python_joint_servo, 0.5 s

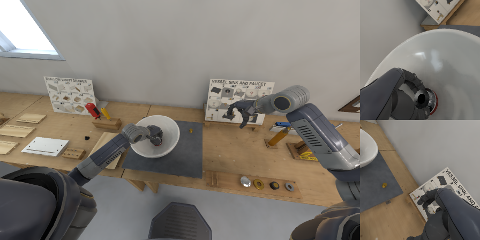R joints 57 70 -70 101 67 -76 8, 518 -207 1103, 0 0 -100, 88 48 0, 70, tips 15 4 125, 23 89 126, 6 89 125, -10 40 66, -21 39 60. L joints 73 44 -99 103 33 -58 18, 473 197 909, -1 0 -100, -95 30 1, 33, tips 15 -22 124, 24 -70 125, 6 -70 125, -10 -42 56, -22 -41 51. Torso joints 680. Base. Camera 110 10 1538, 65 8 -76, 13 -99 0
right.servo_j([1.001, 1.215, -1.219, 1.769, 1.177, -1.326, 0.139])
right.gripper.move(0.070)
right.move_thumb(0.015, 0.004, 0.125)
right.move_index(0.023, 0.089, 0.126)
right.move_middle(0.006, 0.089, 0.125)
right.move_ring(-0.010, 0.040, 0.066)
right.move_little(-0.021, 0.039, 0.060)
left.servo_j([1.271, 0.766, -1.728, 1.797, 0.569, -1.010, 0.314])
left.gripper.move(0.033)
left.move_thumb(0.015, -0.022, 0.124)
left.move_index(0.024, -0.070, 0.125)
left.move_middle(0.006, -0.070, 0.125)
left.move_ring(-0.010, -0.042, 0.056)
left.move_little(-0.022, -0.041, 0.051)
torso.move(0.680)
base.move(0.000, 0.000, 0.000)

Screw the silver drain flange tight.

right.servo_j([1.002, 1.216, -1.218, 1.774, 1.176, -1.327, 0.142])
left.servo_j([1.102, 1.047, -1.686, 1.478, 1.560, -0.983, -0.934])
left.gripper.move(0.018)
left.move_thumb(0.021, -0.069, 0.102)
left.move_index(0.021, -0.043, 0.116)
left.move_middle(0.006, -0.047, 0.115)
left.move_ring(-0.010, -0.044, 0.055)
left.move_little(-0.021, -0.042, 0.051)
